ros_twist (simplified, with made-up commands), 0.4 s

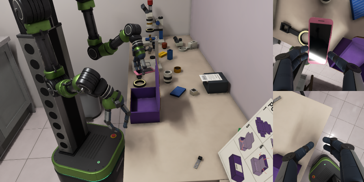R 497 -385 880, 27 -25 -93, -67 -74 1, 23, tips 0 -21 146, 12 19 146, -12 20 146. L 438 97 892, 0 0 -100, 68 -74 0, 51, tips 0 33 145, 12 -35 147, -12 -35 146. Base. Camera 819 -1001 1482, -30 79 -53, 95 31 -8

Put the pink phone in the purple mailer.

right_twist: {linear: {x: 0.000, y: 0.000, z: 0.000}, angular: {x: 0.00, y: 0.00, z: 0.00}}
right_gripper: {position: 0.023}
right_thumb: {thumb_x: 0.000, thumb_y: 0.000, thumb_z: 0.000}
right_index: {index_x: 0.000, index_y: 0.000, index_z: 0.000}
right_middle: {middle_x: 0.000, middle_y: 0.000, middle_z: 0.000}
left_twist: {linear: {x: 0.028, y: -0.225, z: -0.024}, angular: {x: 0.00, y: 0.01, z: -0.48}}
left_gripper: {position: 0.036}
left_thumb: {thumb_x: 0.000, thumb_y: 0.000, thumb_z: 0.000}
left_index: {index_x: 0.000, index_y: 0.000, index_z: 0.000}
left_middle: {middle_x: 0.000, middle_y: 0.000, middle_z: 0.000}
cmd_vel: {linear: {x: 0.000, y: 0.000}, angular: {z: 0.000}}
